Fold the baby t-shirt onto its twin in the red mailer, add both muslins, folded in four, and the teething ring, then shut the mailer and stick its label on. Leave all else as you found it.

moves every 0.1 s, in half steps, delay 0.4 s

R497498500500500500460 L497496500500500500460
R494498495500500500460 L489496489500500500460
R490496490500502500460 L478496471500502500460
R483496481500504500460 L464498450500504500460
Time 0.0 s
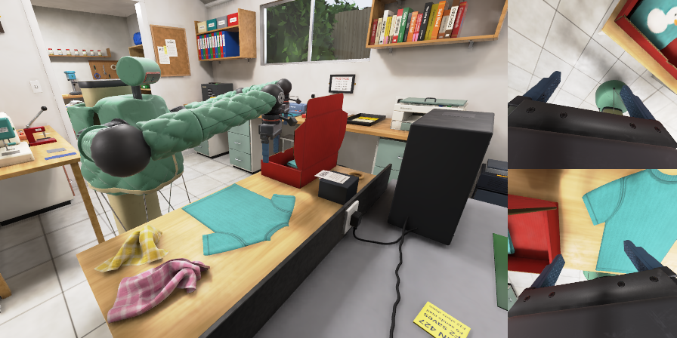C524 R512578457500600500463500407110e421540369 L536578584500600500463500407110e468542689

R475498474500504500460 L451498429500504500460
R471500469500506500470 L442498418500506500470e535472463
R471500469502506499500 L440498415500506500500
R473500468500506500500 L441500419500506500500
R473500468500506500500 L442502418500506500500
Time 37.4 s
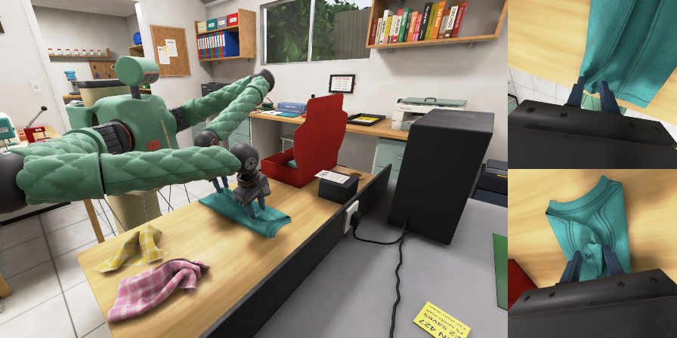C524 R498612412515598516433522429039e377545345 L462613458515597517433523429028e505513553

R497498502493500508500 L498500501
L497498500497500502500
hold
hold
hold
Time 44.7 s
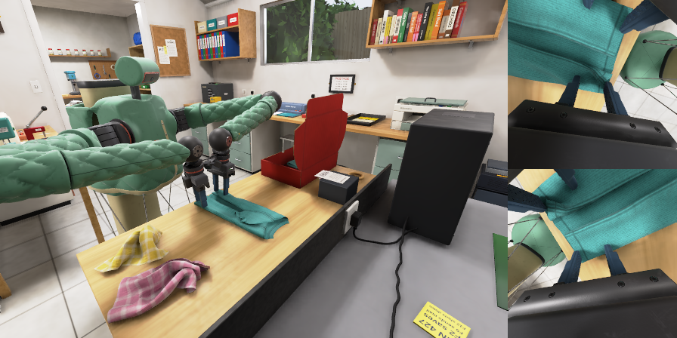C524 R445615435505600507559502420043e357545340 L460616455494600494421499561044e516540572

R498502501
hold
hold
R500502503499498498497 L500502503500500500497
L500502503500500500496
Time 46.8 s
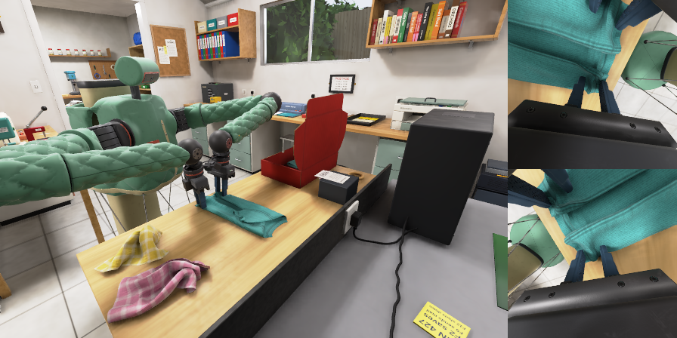C524 R445617435506600507560502420026e357546340 L460617456494600494421499561024e516541572

hold
R500502500497500500497 L498504501500500500497
R500502503497500500500
R500502503500500500497 L498502504500500500497
hold
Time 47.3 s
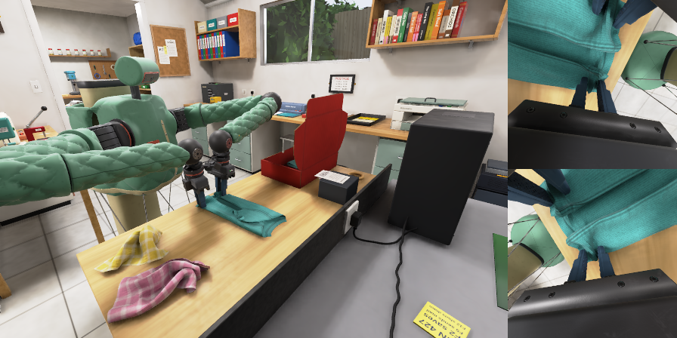C524 R445617435506600507560502420020e357546340 L460617456494600494421499561019e516542572

R500502500499500498497 L498504501500500500497
hold
R500502503500500500497
hold
R498502501500500500497
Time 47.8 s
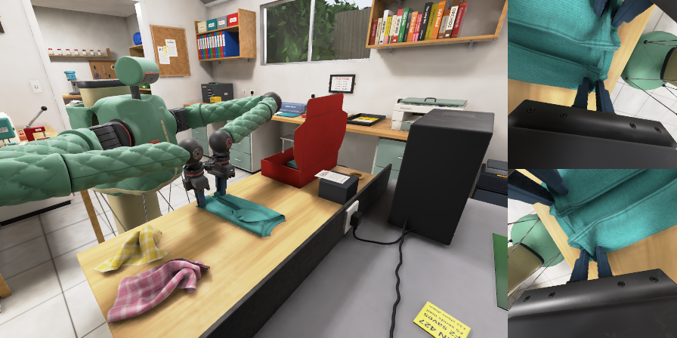C524 R445617435506600507560502420013e357547340 L460617456494600493421499561012e516542572

hold
R500502503
hold
hold
R498492504499500498497e504492502 L498494504500500500497e499496498
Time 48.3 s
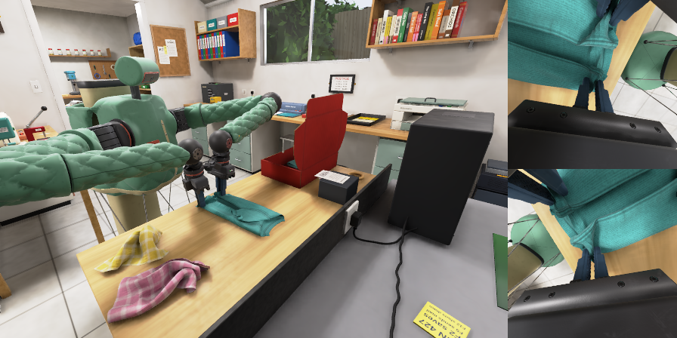C524 R445617435506600507560502420008e357547340 L460617456494600494421499561012e516542572

R496480505 L496482505500500500505
R493466508 L493468508
R492454509 L492456509500500500505
R490448510500502500500 L492450509
R489450511 L490450510500502500505
R488454514498502501500 L490452510
R488452514498504501500e502478503 L489452511500504500500e495478504
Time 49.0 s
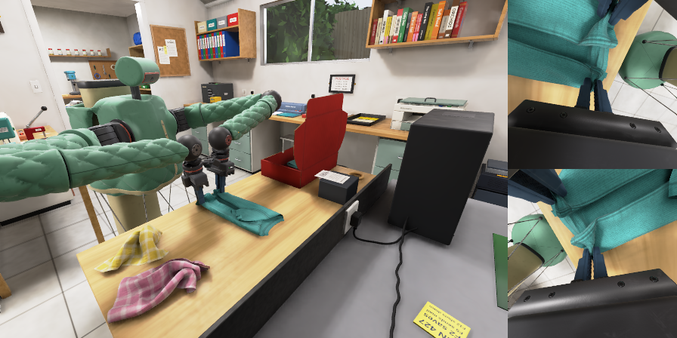C524 R445613436506600507560502420006e357544340 L460613456494600494421499561007e516539572

R485452517e500476503 L490452513
R485452517500504500500e496480501 L488454514500504500500
R485454517500504500500e500484503 L487454513500504500500
R484454515500504500500e497484502 L487452513500504500500
R484454515501504502500 L487454513500504500500
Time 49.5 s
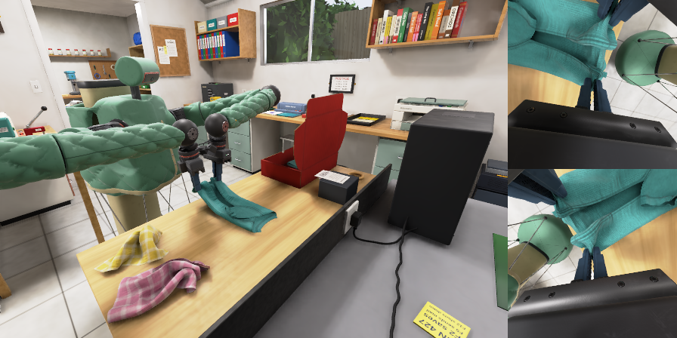C524 R442601438506600506558502418006e356539341 L457601458494600494422499563007e515533575

R485452517501504502500 L485454514500504500500
R483454518500504500500 L487454515499504498500
R483456518500504500500 L487454515499506498500
R483456518500504500500 L485456514
R483456518500504500500e499480506 L487458513500504500500e495482504
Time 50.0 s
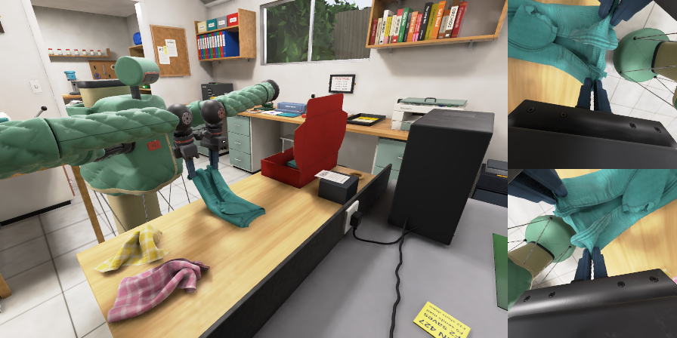C524 R438589442506600507555502417006e354534342 L454589461494600494424499565007e513526577

R485462514500504500500e498478507 L489464511500504500500
R489474511e501488504 L490472510
R493486508 L495486506500502500500
R498494504500502500500 L498494504
hold
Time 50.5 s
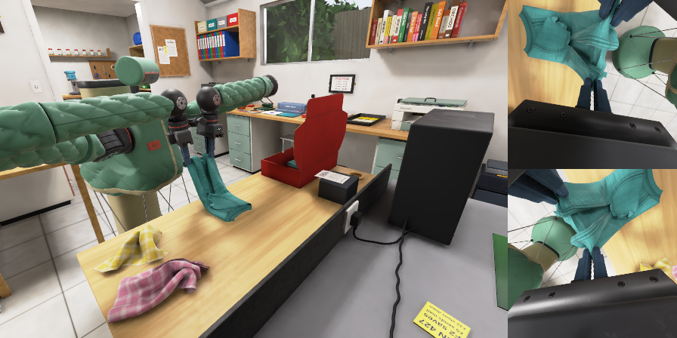C524 R434578446507600506552502415006e354528344 L451578464494600494427500568007e511520580

hold
hold
hold
hold
R492496509502500503500 L492498509502500503500
R483496518506500508500 L484498515505500506500
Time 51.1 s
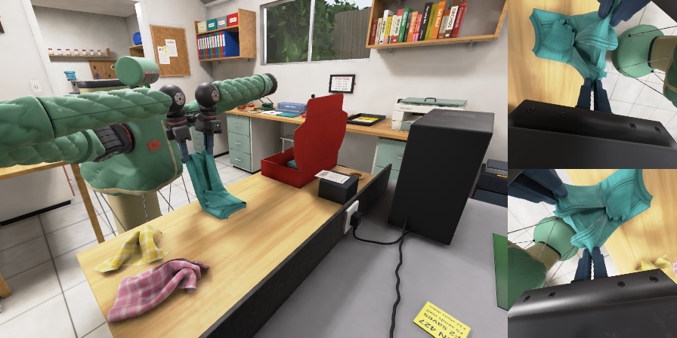C524 R433576447506600507551502414006e353526344 L450576465494600494427500569007e511518580

R477498525509500511500 L475498524510500510500
R472500529513500513500 L472498529513500513500
R474500525514500515500 L474500525514500515500
R480502520513500513500 L480502520514500515500
R487512515511500511500 L484512515511500511500
R487524513510500510500e504520495 L487524513509500511500e506526491
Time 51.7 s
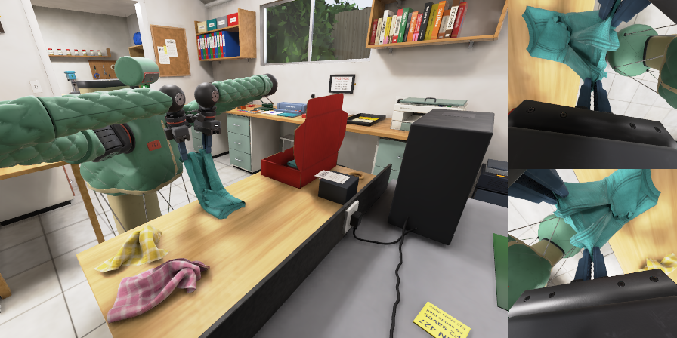C524 R430576450501599510551508414006e354526344 L447576468490599498427494568007e511519580

R490534510510500510505e502520496 L490536510507500510500
R492540509509500508500 L494542509509500508500
R495540506507502510500 L495540506509500508500
R498534504507502510500 L495534504507500510500
R502524499509500508500 L502524499507500510500
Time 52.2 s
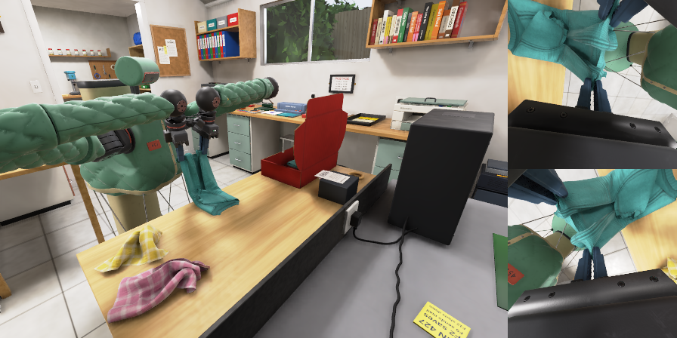C524 R425579454490597521549523416006e354530343 L442579472479597509429478567007e512523579

R508516494508500507500 L511516494509500508500
R518510484508500507500 L519512485509500508500
R526508478506500508500 L524508479506500508500
R524506479506500508500 L524504479505500506500e501518479
R519500485504500505500e504506499 L519502483504500505500e501510482
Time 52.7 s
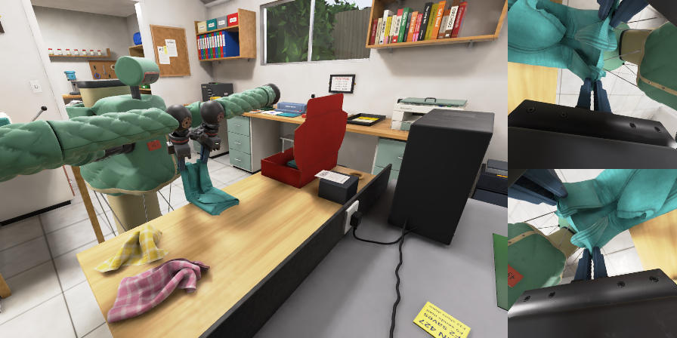C524 R425589455483594529547533418006e355536342 L442589473471594516431468565007e514531577

R510496493 L508498491
R502496499500500500500
hold
L500498503
hold
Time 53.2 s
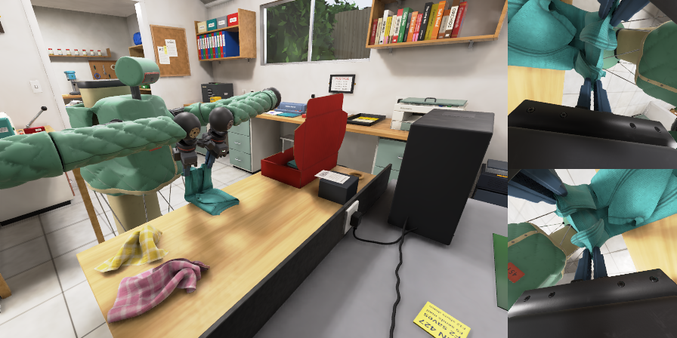C524 R430591449477591534544541420006e355540341 L447591468465591521433459563007e515535572

hold
R503498498501500502500 L503498498501500502500
R510498490504500505500 L510500490504500505500
R518502481505500506500 L517502482506500505500
R523506477508500507500 L522506476508500507500
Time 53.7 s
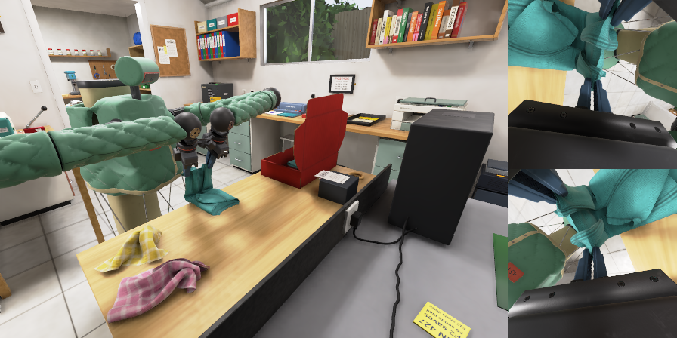C524 R430591449477591534544541420006e355539341 L448591467465591521433459563007e515535572

R523508477509500508500 L523508475508500507500
R521508479506500508500 L523508477506500508500
R521510479506500508500e513510500 L521510479506500508500
R523510480506500508500e512510499 L523512480507500510500
R521514481508500507500e517514502 L521514481509500508500
